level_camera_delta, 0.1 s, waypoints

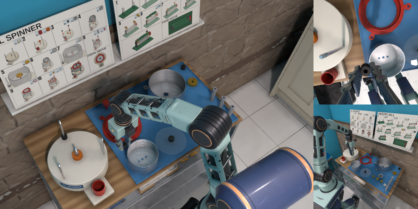R -51 1258 687, 1 100 0, 75 0 66, 22. Base. Camera 1445, 5 82 57, 100 -6 0

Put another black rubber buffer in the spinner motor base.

R435472469500485501495 B501500500
